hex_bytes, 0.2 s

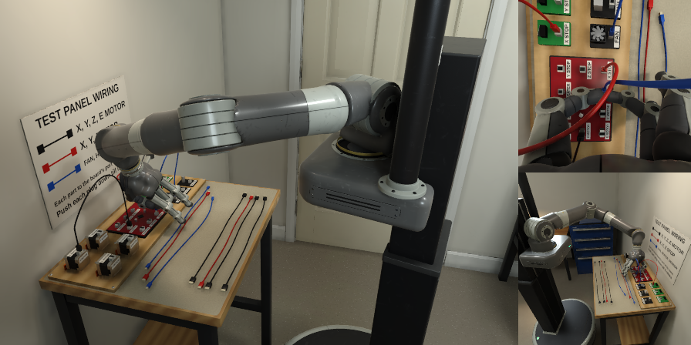R -317 649 1052, 15 92 37, 96 -4 -28, 0, tips 0 -13 159, 30 94 177, 0 10 161, -30 95 176. Base. Camera 694, 0 45 89, 100 1 0

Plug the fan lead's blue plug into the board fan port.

7D38047E98056647F1FFF8007F380C800800800800813813800800800800800800
